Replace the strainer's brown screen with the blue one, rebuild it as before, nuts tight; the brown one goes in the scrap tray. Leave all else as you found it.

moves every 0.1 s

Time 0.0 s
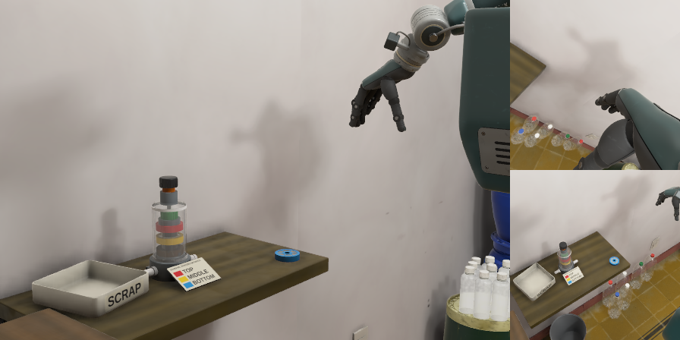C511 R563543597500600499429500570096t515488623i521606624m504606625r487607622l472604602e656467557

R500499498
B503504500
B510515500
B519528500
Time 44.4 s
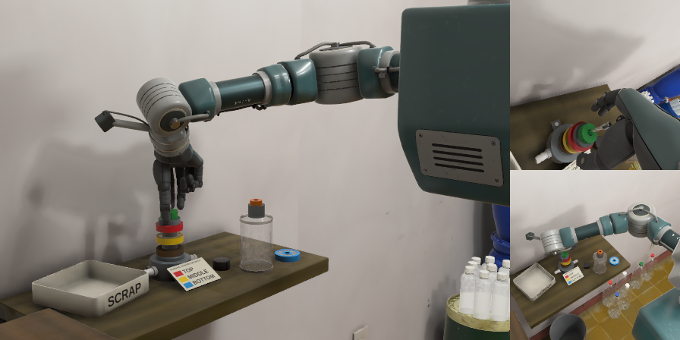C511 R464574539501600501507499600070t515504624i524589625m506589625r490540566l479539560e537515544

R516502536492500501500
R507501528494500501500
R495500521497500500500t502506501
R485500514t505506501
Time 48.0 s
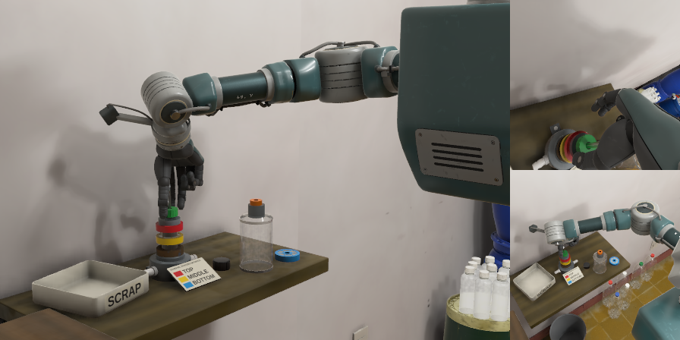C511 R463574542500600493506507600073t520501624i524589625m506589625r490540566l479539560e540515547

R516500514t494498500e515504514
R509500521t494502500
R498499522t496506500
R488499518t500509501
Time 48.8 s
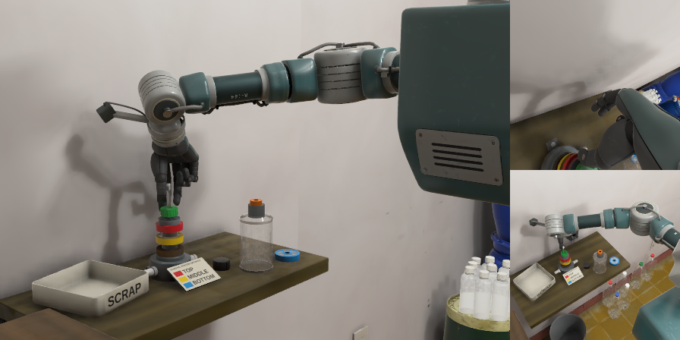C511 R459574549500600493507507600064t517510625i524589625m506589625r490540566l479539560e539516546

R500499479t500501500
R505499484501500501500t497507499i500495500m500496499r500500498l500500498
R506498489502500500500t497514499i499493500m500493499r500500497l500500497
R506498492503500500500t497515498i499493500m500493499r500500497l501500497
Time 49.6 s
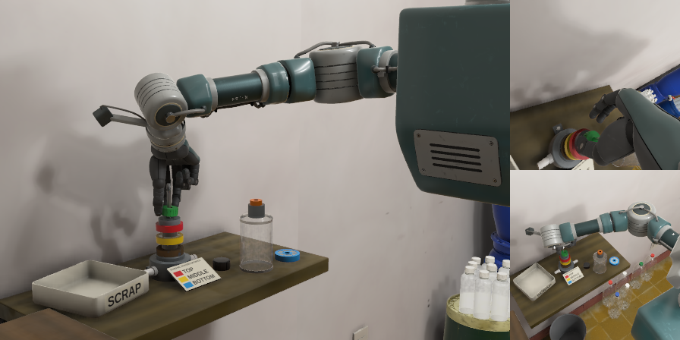C511 R461573539500600499507501600033t526524623i523573624m506573623r490540561l479540555e538515545

R510498497503499499500i501502501m500501502r500501504
R508499496503500499500t488496501i501500501m500500501r500501505l500500504
R501499492503500500500t495506500i500499500m500499500
R495500487t500514498i499495499m500496499r500500499l500501499
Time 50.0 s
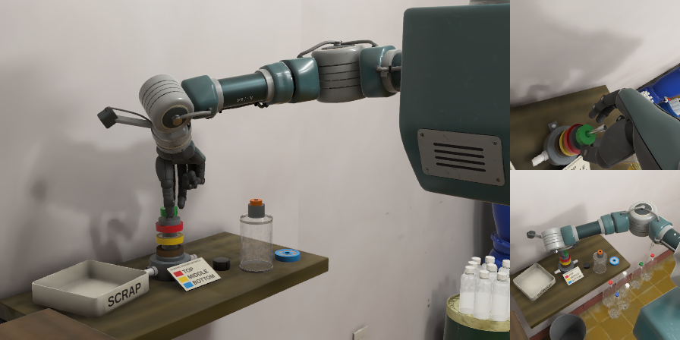C511 R463573537500600503507497600040t514518625i524574625m506574625r490541566l479539559e538515545

R495500489501500500500t502519496i499493498m500494498r500500497l500500497
Rt502520495i499490498m500491497l501500497
Rt500494501i501502501m500502501r500500502l500500501
Rt499489503i501505502r499500502l500500502
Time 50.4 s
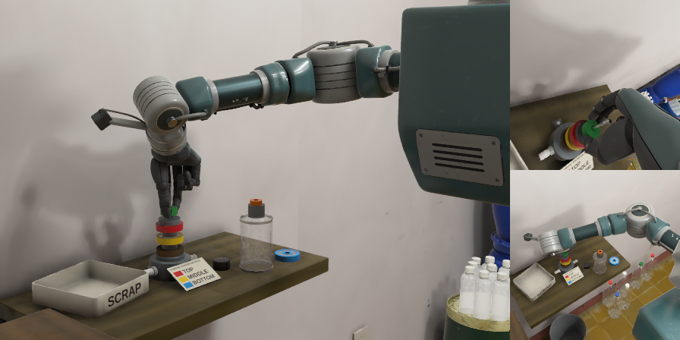C511 R462573535500600503507497600028t516527623i523570625m506570624r491540565l479539558e536515543

Rt499488502i501505501m500505502
Rt500494501i500502500m500502501r500500501l500500501
R500499499501502500500t500507500i500494500m500495500
R500499499501506500500t500508500i500495500
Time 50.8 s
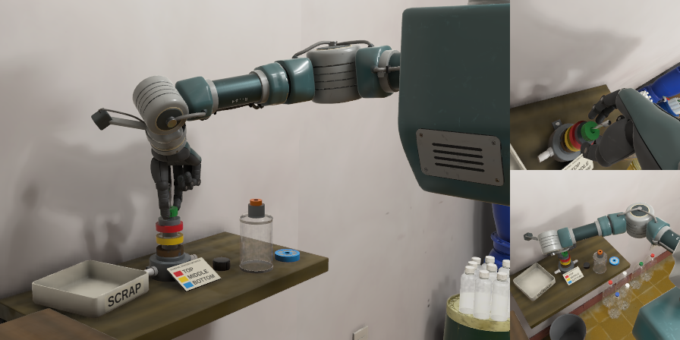C511 R462573536500600504509496600034t515522625i524570626m506571626r490540566l479539559e536515542

R500500498500500500500i500495500m500494500
R501500498500486500500t500506500i500494500m500495500
R501499499500471500500t500502500i500499500m500499500
R501499500500461499500t501506498i499497499m500497498r500500499l500500499e526494528
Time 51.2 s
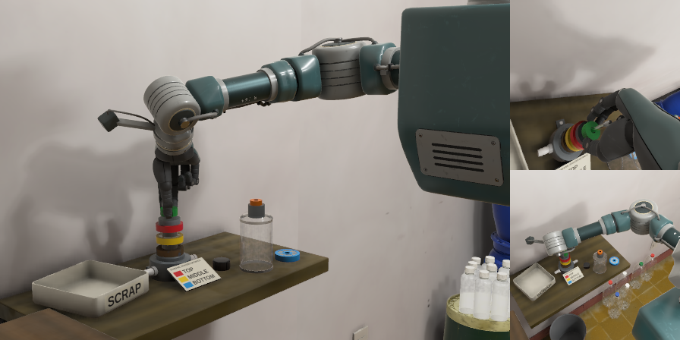C511 R462573535500600504484496599025t515527625i524566626m506568626r490540566l479539559e538513546

R501499499499456499500t501513496i499495498m500495497r500500497l500500497
R501499499499454499500t502519494i499492497m500492496l501500497
R501499499500454500500t502519494i499491497m500491497r500500497
R501499499500454500500r500500497l501501498
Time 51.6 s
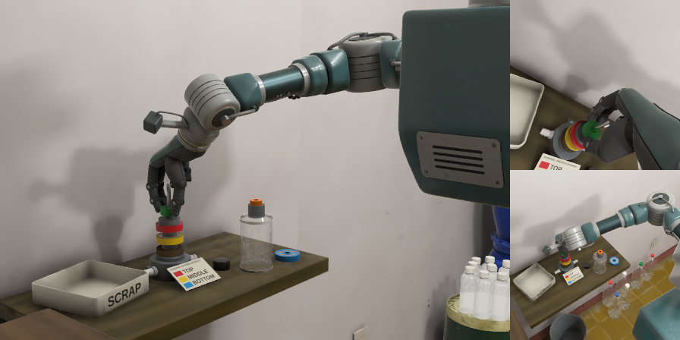C511 R462573535498600503427497569022t515529624i524565625m506567625r490540563l479539556e551511558

R501498499499453500500l501500498
R500498500499453500500m499491497r500500497l500500498
R500498500499456500500r500500497l500500498
R499498500500461500500
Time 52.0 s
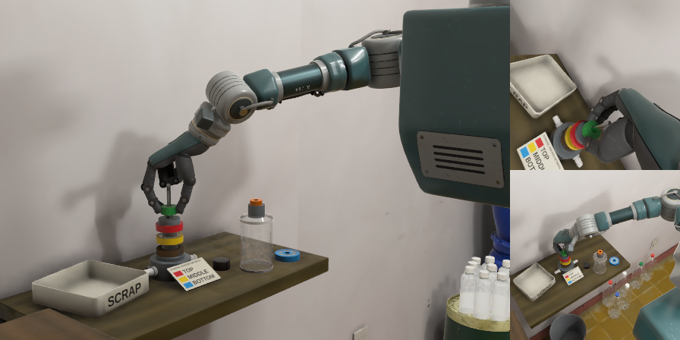C511 R462572536498600501401498511022t515529624i524565625m506567625r491540559l479540554e563509565

R499497500500472501500t501518494r499501497l500501498
R499498499
hold
R500500499500500500500r500501499l500501499
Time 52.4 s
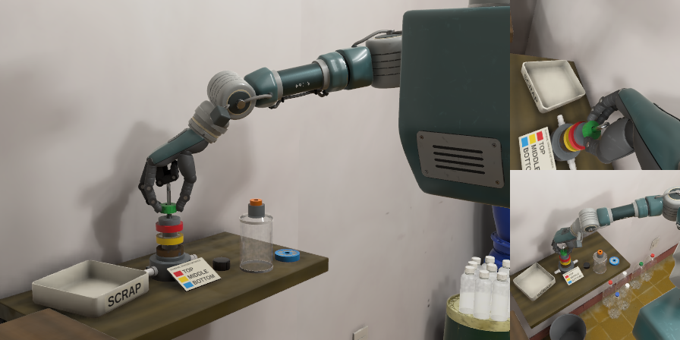C511 R462572536497600500400497493022t515529624i524565625m506567625r490541557l479541552e565509566

hold
hold
R500490498r500501499
R500479498
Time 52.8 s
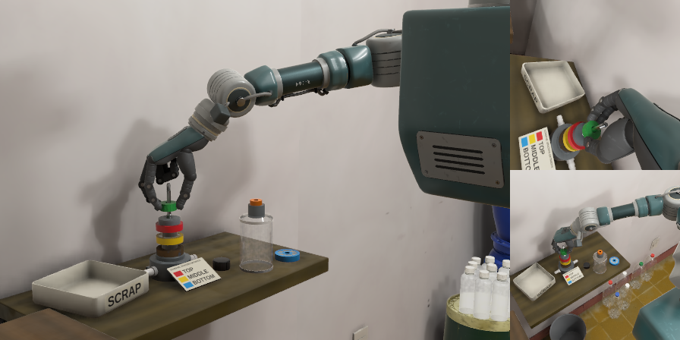C511 R462569536497600500400497493022t515529624i524565625m506567625r490542556l478542551e565509566

R500465498
R500456498
R499448497
R500450493
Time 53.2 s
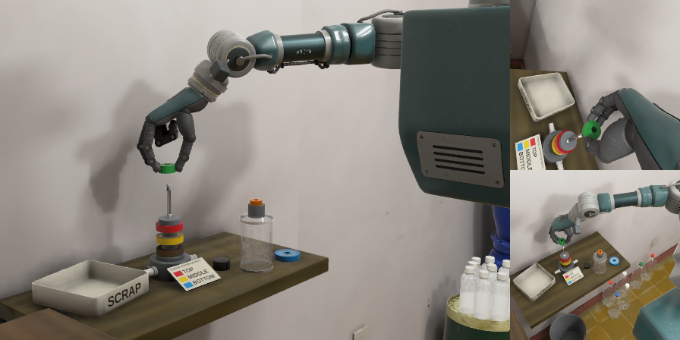C511 R462551535496600500400496493022t515529624i524565625m506567625r490542556l478542551e566501566

R503473478500501500500
R507500462500503500500
R508521454500504499500
R508529454500504500500
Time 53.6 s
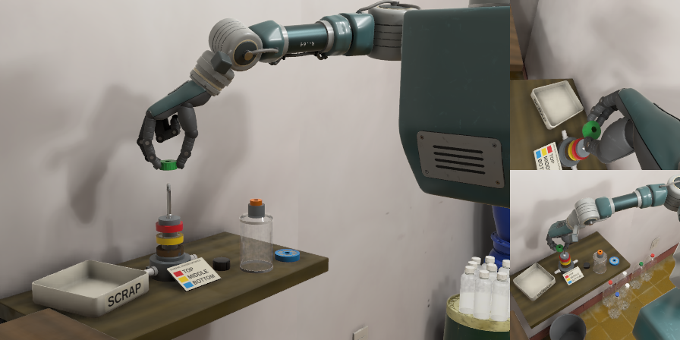C511 R465552521497600500400497497022t514529624i524565625m506567625r490542556l478542551e564497564

R508534456500503500500
R508537459500503500500
R507541464500504500500
R506546469500504500500
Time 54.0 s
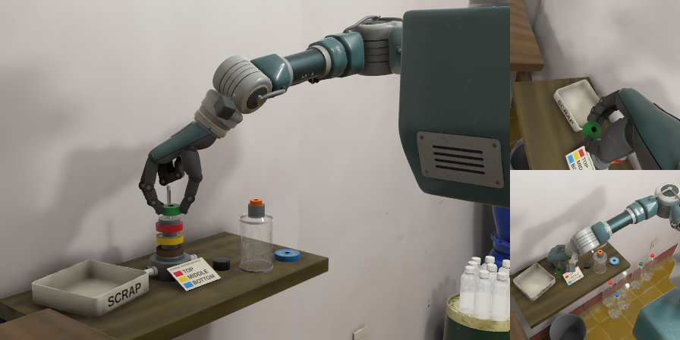C511 R468568506497600500400497503022t514529624i524565625m506567625r490542556l478542551e556503561

R505549476499504500500
R503551483500504500500
R502550489500503500500
R502546492500503500500
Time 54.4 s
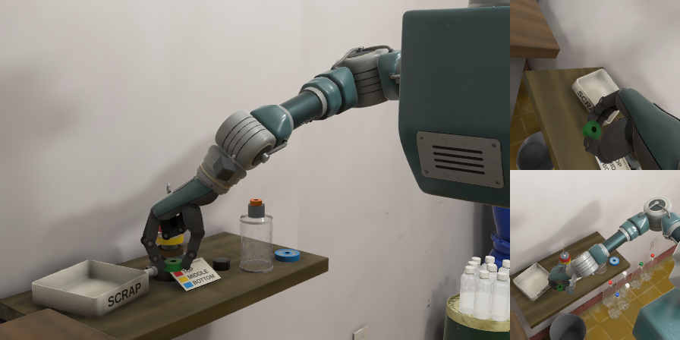C511 R469586500497600500400497507022t514529624i524565625m506567625r490542556l478542551e551517557

R502536496
R501525498501502500500
R500512499
hold
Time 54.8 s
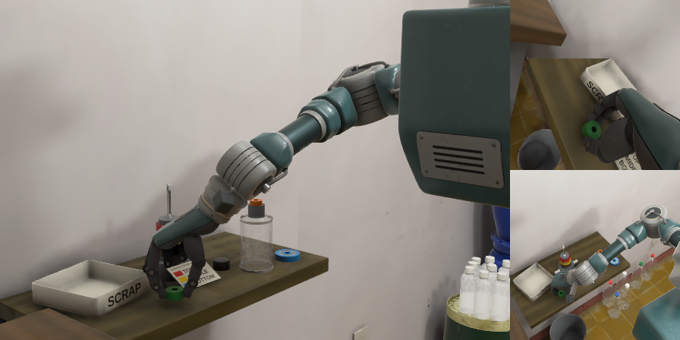C511 R469597499497600500401497510022t514529624i524565625m506567625r490542556l478542551e550525555

hold
hold
R500503499
R500506499
R501508498
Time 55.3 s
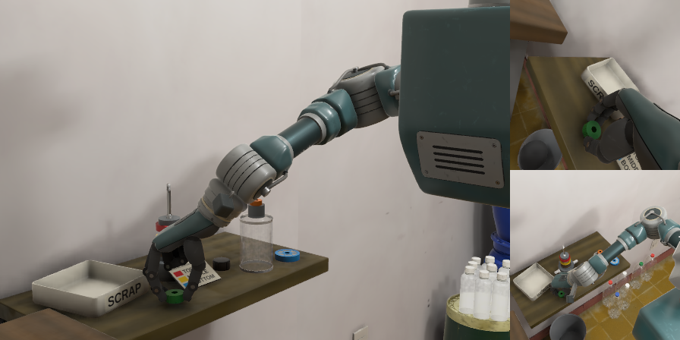C511 R469599499497600500401497510022t514529624i524565625m506567625r490542556l478542551e550526555

R501507499t501514496i499493498m500493498
R500505499t500505499i500498499m500498499
Rt500499500i500501500m500501500
Rt500499500i500501500m500501500
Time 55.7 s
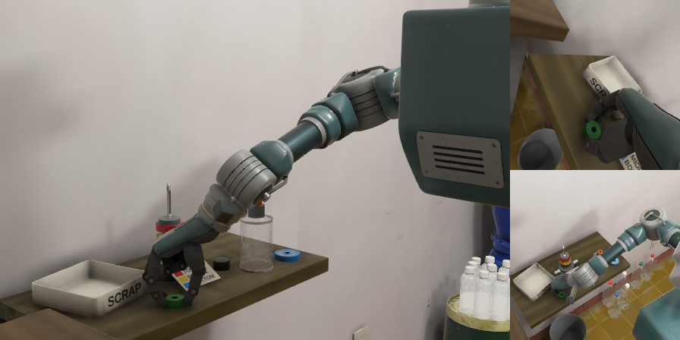C511 R469600499497600500401497510025t514528624i524567625m506568625r490542556l478542551e550527555

Rt500498500i500502500m500502500
Rt500498500i500502500m500502500
Rt500496500i500504500m500504500
Rt500497500i500502500m500502500
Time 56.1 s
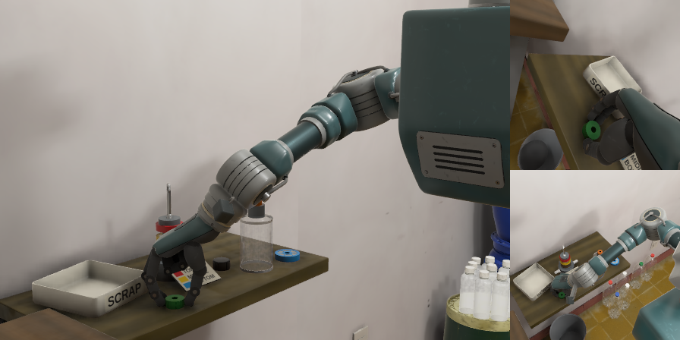C511 R469600499497600500401497510029t514526624i524569625m506571625r490542556l478542551e550527555

Rt501496500i500502500r500500503l500499501
R500495499
R500487499i500501500r500499503l501498505
R500474500t500495500i499505500m501504500r500498506l500500504
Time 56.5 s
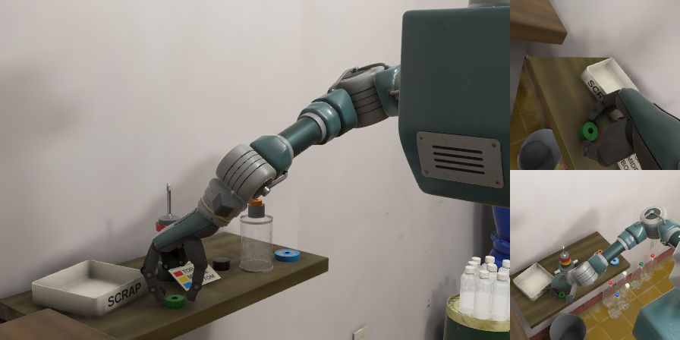C511 R469597499497600500401497510034t515522624i524571625m506572625r490542559l479540554e550526555

R500462502l500499503
R499454505r500499505l500500502
R498450508499500500500
R497449513497502500500m500501500r500500502l501500502
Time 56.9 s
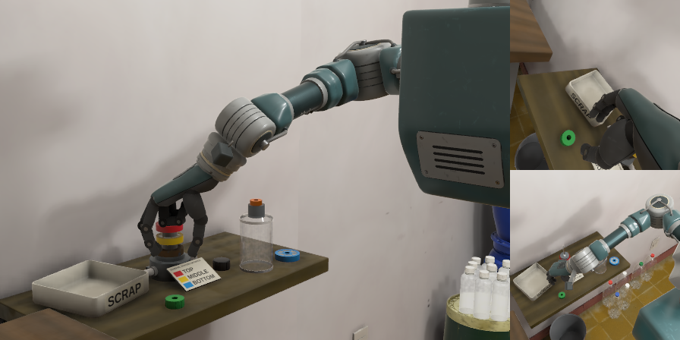C511 R468578502497600500401497510043t515518624i523575625m507576625r490540565l478540557e552514558

R497450517494504501500
R496453520491505502500l500500502
R496457522490506502500
R497465520492505502500
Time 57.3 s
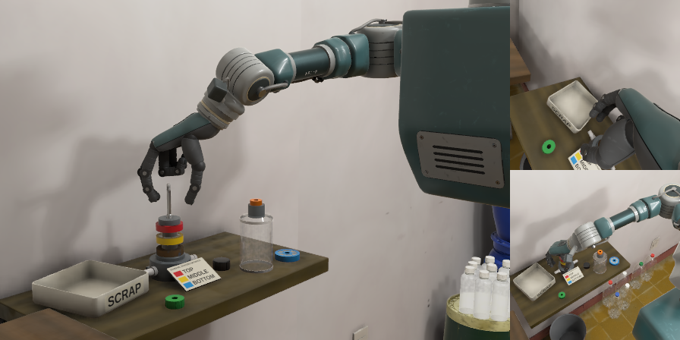C511 R467561510494599489402496517043t515518624i523575625m507576625r490540566l478540559e559505563

R497475515495504501500
R498485508497502501500
hold
hold
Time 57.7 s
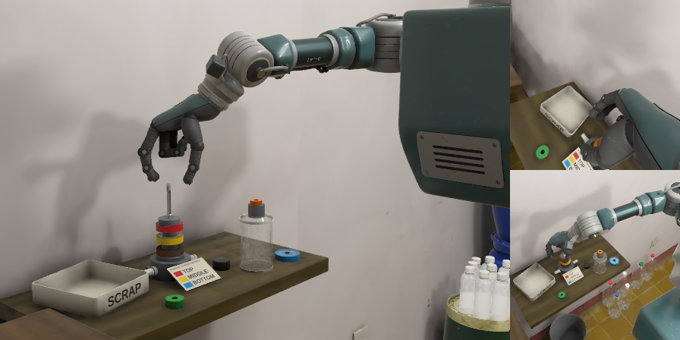C511 R466554514492598484402496521043t515518624i523575625m507576625r490540566l478540559e563503564

hold
hold
hold
R500501498
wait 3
Rt500499501i500502501m500499500
Rt500493501i499510502m499491497
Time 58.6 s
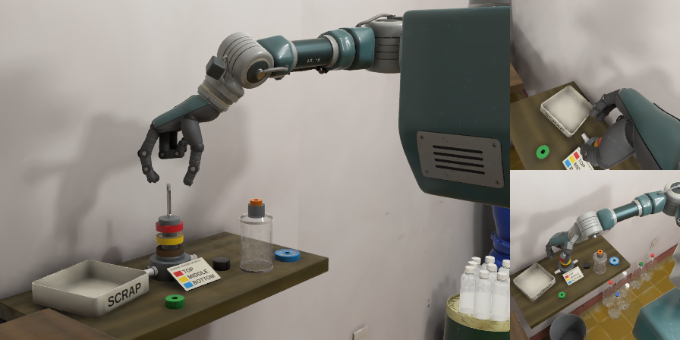C511 R466555514492598484402496521045t515517624i523577625m506576625r490540566l478540559e563503564

Rt500482501i496520501m498475480
Rt500475499i493523499m499469459
Rt501477498i494520497m501479460
Ri496511497m501491473
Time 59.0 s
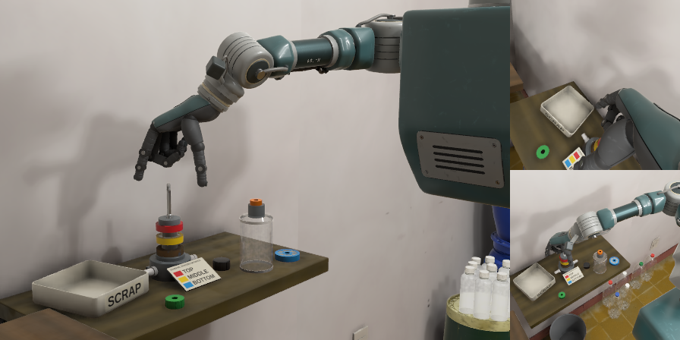C511 R466555514492598484402496521068t515491624i517603625m506544584r490540566l478540559e563503564

Rm501499488
Rm500500493
Ri499501500
R500499499t499502501i499493502m500500498
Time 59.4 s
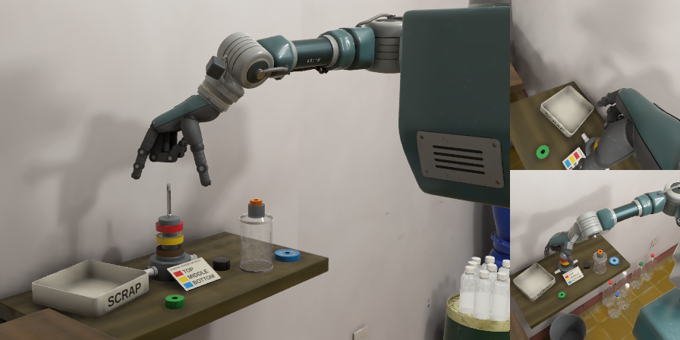C511 R466555514492598484402496521072t515488623i515606624m506544575r490540566l478540559e563503564

R499493503t499507501i499485502
R498487510499501500500t500511501i500484501
R496485525496503500500t500514501i500488500
R494490538493504501500i500496500e516502508
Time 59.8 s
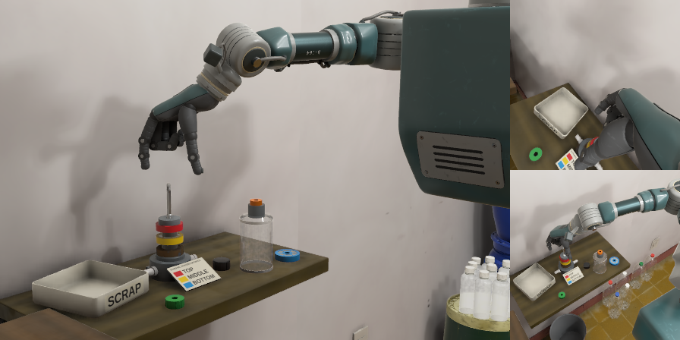C511 R465550521492598481403497523050t515501626i515588625m506544574r490540566l478540559e565502565

R493506544491506502500i500495500e518511509
R494524540490507502500t500503498i500496500
R497540527490507502500t500503500i500500499
R498544515490506503500t500505500i500494500m500500499r500500499
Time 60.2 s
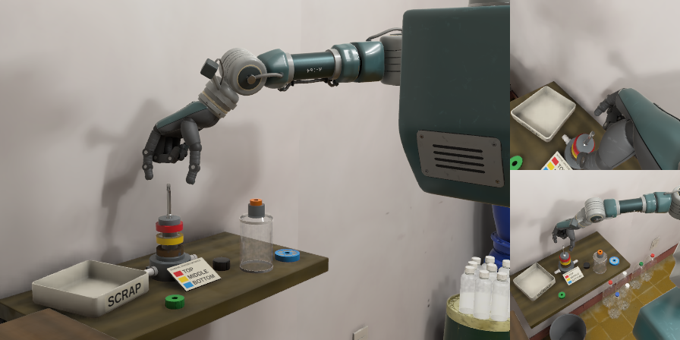C511 R462560535487594468405498532043t515506625i515585625m506544574r490540566l478540559e571509568

R500538504493504502500t500501500i500499500m500499500r499500500
R501526501495503501500t500503500m500500501r499500500
R501513499t500501500i500499500m500500501r500500501
Rt501510499i501489499m500500498r500500499l501500499
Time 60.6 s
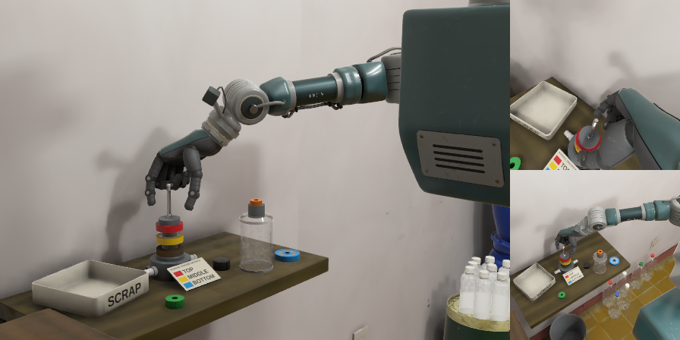C511 R462570536484591462407499536039t515509625i515582625m506544575r490540566l478540559e573517569

R500500498t500502500i500501500m500500499r501500500l501499500
hold
Rm500500501r500500501
Ri500502500
hold
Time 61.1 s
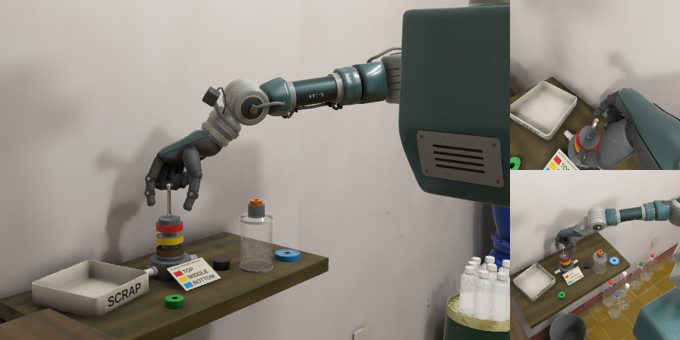C511 R462570536484591462407499536038t515511625i515583625m506543574r490540566l479539559e573517569

R499498499
hold
hold
R501500498
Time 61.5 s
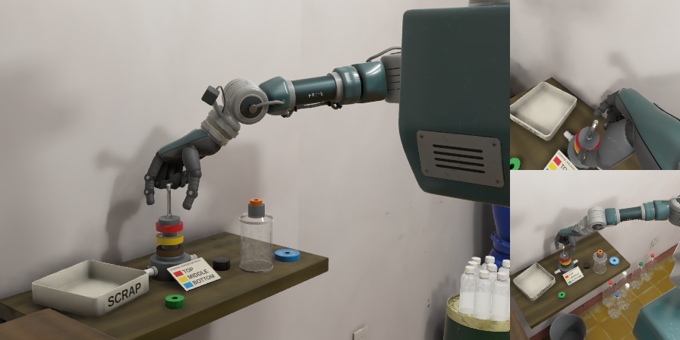C511 R462570536484591462407499536038t515511625i515583625m506543574r490540566l479539559e573517569

hold
R500503498
R500509498
R500515499
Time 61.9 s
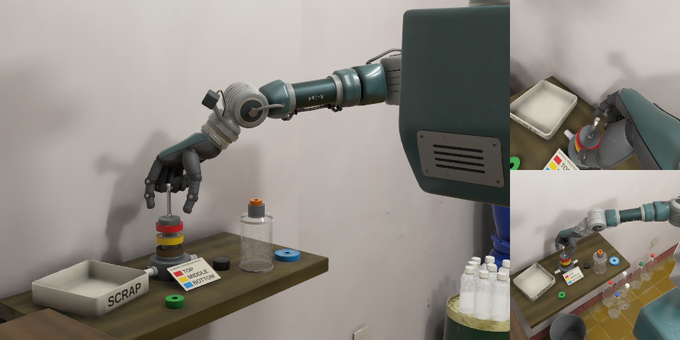C511 R462572536485591462407499536038t515511625i515583625m506543574r490540566l479539559e573518569

R500518499
R500517499
R501514498
R501509498t500505500i500495500
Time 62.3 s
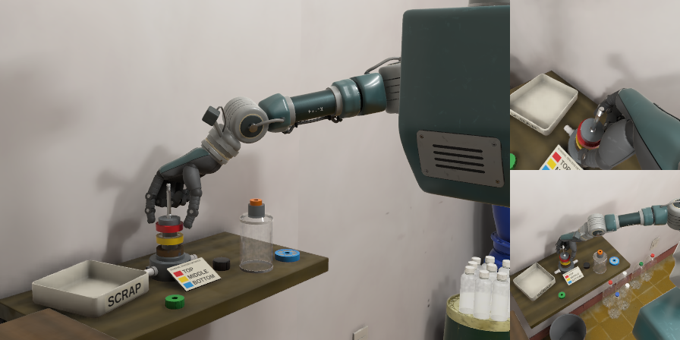C511 R462578536484591462407499536037t515511625i515583625m506543574r490540566l479539559e572522568

R500505498t500510500i500489500
Rt500503500i500497500
Rt501510499i501490499m500500498r500501498l500501499
Rt501517497i502483497m500500497r500500497l500500497
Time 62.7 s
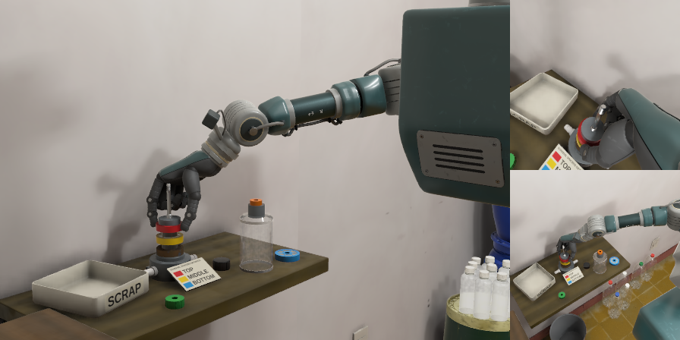C511 R462579536484591462407499536027t515517625i515576625m506543573r490540565l479539559e572522568

Rt501523495i502478495m500500497l501500497
Rm500500497r500500497l501500497
Rt502524494i503477494m500500497r500500497
Rm500500497l500500498
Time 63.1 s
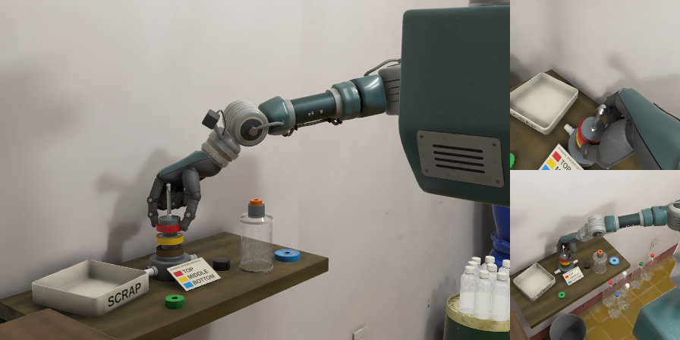C511 R462579536484591462407499536025t515519624i516575625m506544569r490540562l479539555e572522568

R500495499m500500497r500500497l500500498
R500485499m500500497l500500498
R500470498
R500456498m500500497r500501497l500501498
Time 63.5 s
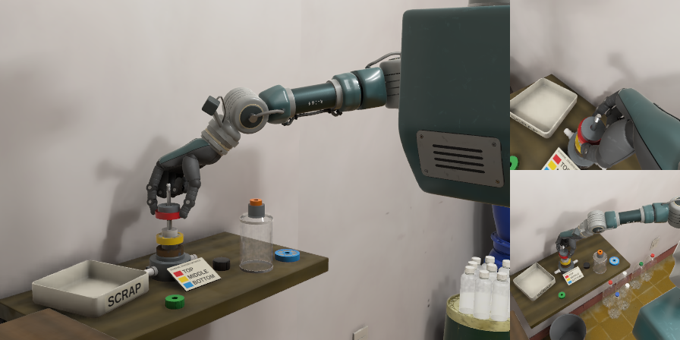C511 R462571536484591462407499536025t515519624i516575625m506544566r490540559l479539553e573520568

R500446498500501500500
R500441499
R505450504m500501498r500501499l500501499
R515472516e516485505
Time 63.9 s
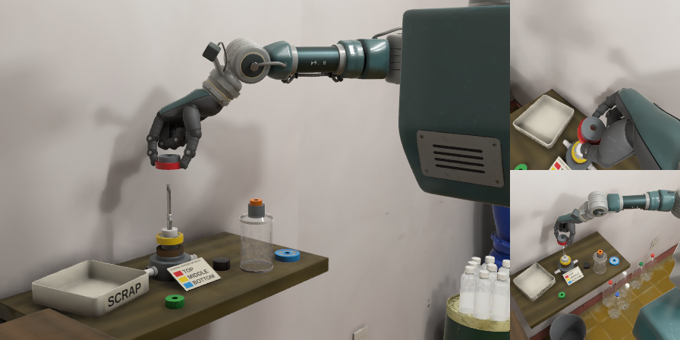C511 R463550538484591463407499537025t515519624i516575625m506544563r490541557l478541551e574509570

R525496528500501500500
R532514536500502500500t503523494m500501500r499501499l500501500
R534523538500502500500
R534529538500502500500
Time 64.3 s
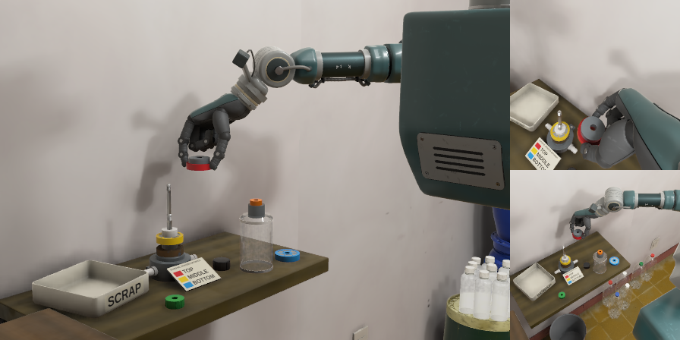C511 R476556553483591463408498539026t515519624i516575625m506545563r490542556l478542551e588511573

R532532536500502500500
R529537532
R525543528501502500500
R520549522501502500500e515518498
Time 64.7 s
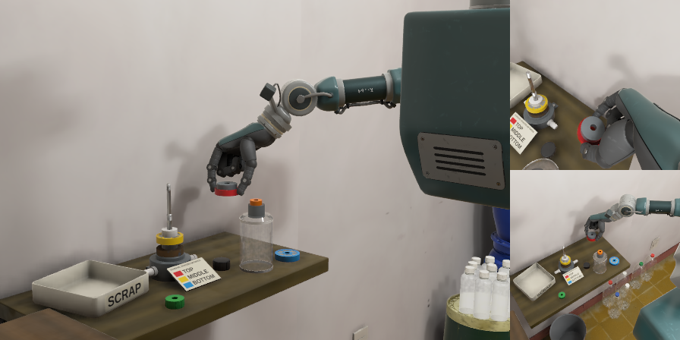C511 R486570565482591464409498541026t516519624i516575625m506545563r490542556l478542551e600518574

R515553515500502500500e509519497
R510554509500502500500e500519497
R506549504500502499500e496520497
R502535501e495516497
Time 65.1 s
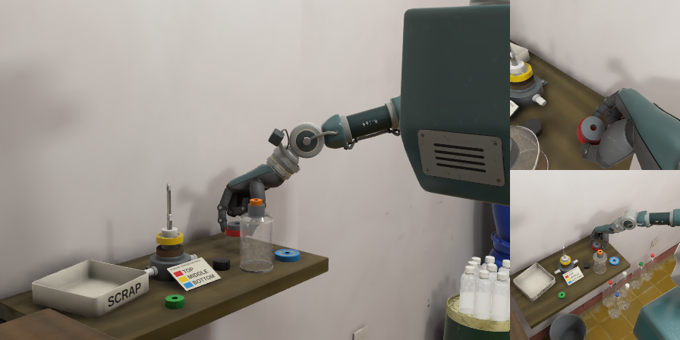C511 R491592571481591464410499543026t516519624i516575625m506545563r490542556l478542551e602526573

R501521499501501500500
R500508498
hold
R500499498
hold
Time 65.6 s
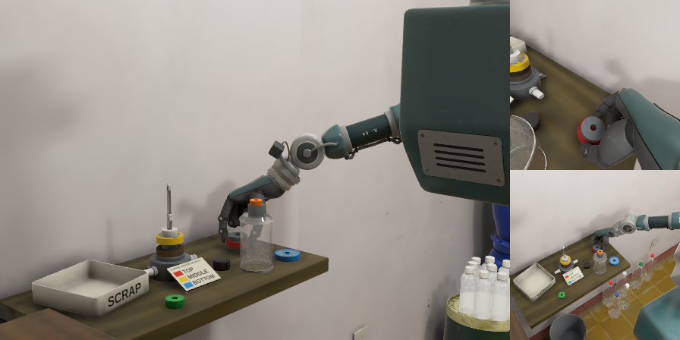C511 R491597571481591464410498544026t516519624i516575625m506545563r490542556l478542551e601528572

R500501498
R500504498
R500506498
R500507498t503523495i501476494r500501500
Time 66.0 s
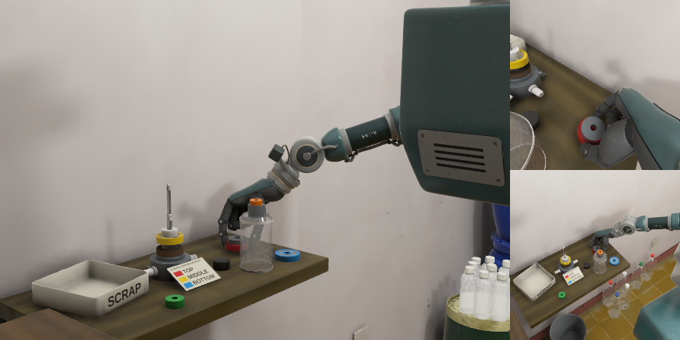C511 R491599571481591464410498544026t516519624i516575625m506545563r490542556l478542551e601529572

R500506498t502513498i500487498
R500504499t500501500i501499500r500499500
Rt499499500i502501500r500499500
Rt499499500i502502500
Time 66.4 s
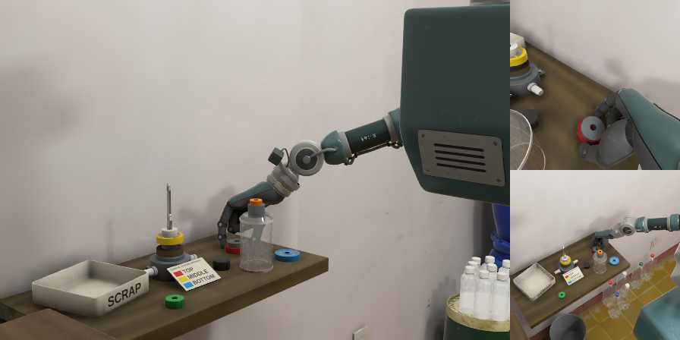C511 R491600571481591464410498544029t517518624i516577625m506545563r490542556l478542551e600530572

R501501498t499498500
Rt499497500i500502500
Rt498493500i499505500m500499504r500499502l500499501
R501500498t498491500m500499506r500499506l501498505
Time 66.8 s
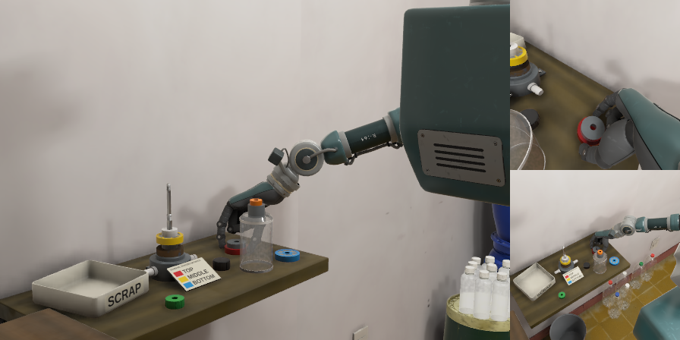C511 R491601571481591464410498544032t517516624i516581625m506545565r490541557l478541552e600530572

R501492498i499503500m500500506l500499503
R501481499t497492500i499500500m500500506l501499505
R499465498t499497500i499500500m500499505r500500502l501499504
R497454496t500501500m500499504r500500502
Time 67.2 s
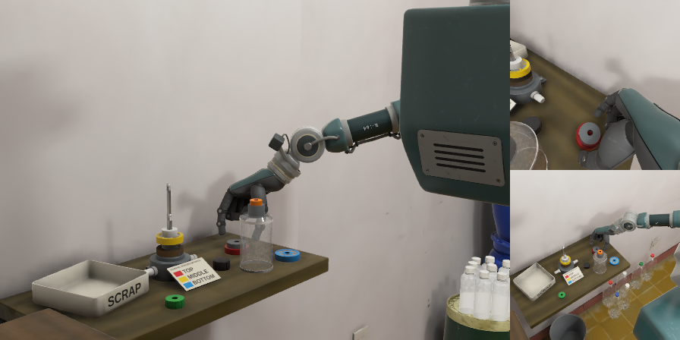C511 R491591571481592465410498544041t514508624i515583625m506544572r490540563l479539558e602527572

R490450488r500500502l500499502
R483455479500499500500m500500501r500500502
R474469467500498500500m500500501r500500502l500500501
R467483461500497500500
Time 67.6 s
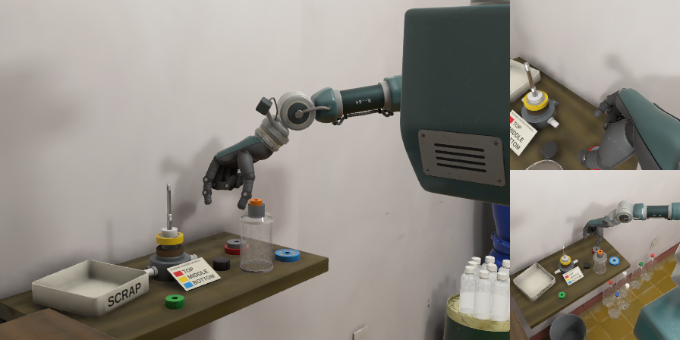C511 R485576564481592465410498543038t515510624i515583625m506544574r490540565l478539559e598520573

R463494456500496500500e462497497
R463499456500496500500
R465500457500497500500
R468500460500497500500
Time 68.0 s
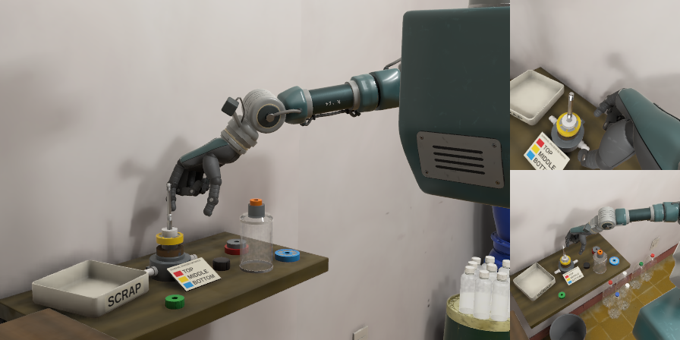C511 R468575544484592463408499538038t515510624i515583625m506544574r490540566l479539560e582520571

R475500468
R483500478500499501500
R492499488
hold
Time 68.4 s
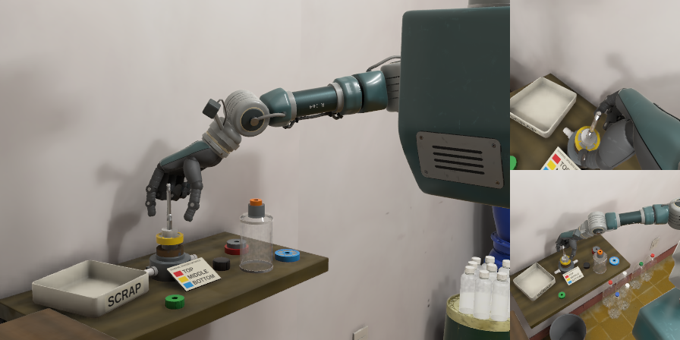C511 R462575536484591463407498537038t515510624i515583625m506544574r490540566l479539560e573521568

R500500498
hold
hold
R500506498
R500513499500499500500
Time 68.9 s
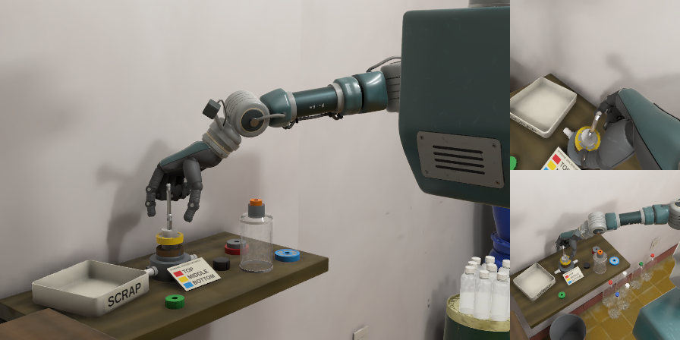C511 R462576536483591463407498537038t515510624i515583625m506544574r490540566l479539560e573522568

R500519499
R500520499
R500516498
R500512498t500502500i500498500
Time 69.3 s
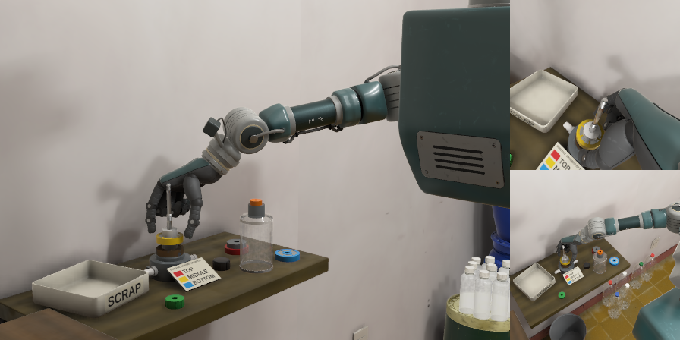C511 R462583536484591462407498536038t515510624i515583625m506544574r490540566l479539560e572526567

R500506498t500507500i500492500
R500503499t500512500i500489500
Rt500502500i500498500
Rt501508499i501492499m500500498r500500499l500500499
